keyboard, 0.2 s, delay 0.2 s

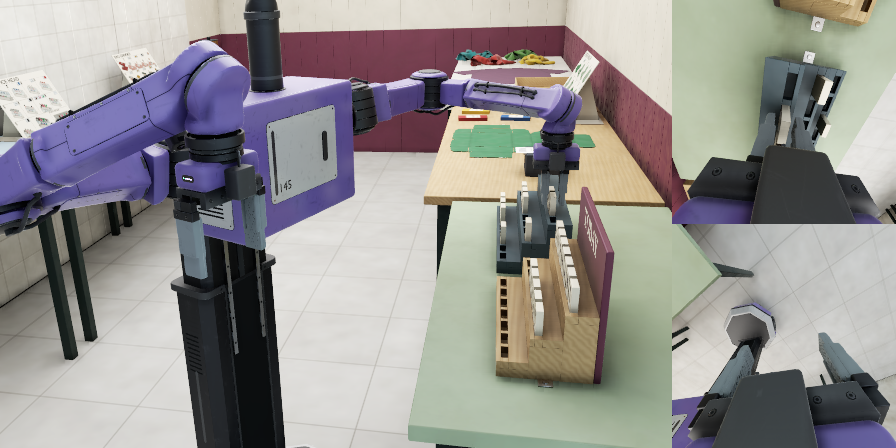R -149 318 786, 0 100 0, -58 0 -81, 94. L 469 492 1464, 0 100 0, -98 0 22, 26. Base. Camera 648, -1 34 94, 100 4 0

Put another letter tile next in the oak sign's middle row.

L> x26
